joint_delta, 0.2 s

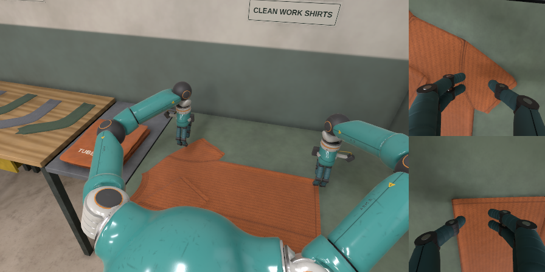R joints -22 141 44 89 -56 71 28, 536 -323 91, 3 -1 -100, -100 0 -3, 40, tips 0 -29 145, 12 28 146, -12 28 147. L joints 108 58 -55 78 -94 103 44, 616 215 92, 4 0 -100, 100 1 4, 40, tips 0 29 145, 12 -28 146, -12 -28 147. Torso joints 346. Base. Camera -229 -111 787, 77 22 -60, 28 -96 0

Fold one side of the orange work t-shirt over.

R456510536466492505491499t500500500i500500500m500500500 L526439481394479493456500t500500500i500500500m500500500 T499 B500500500
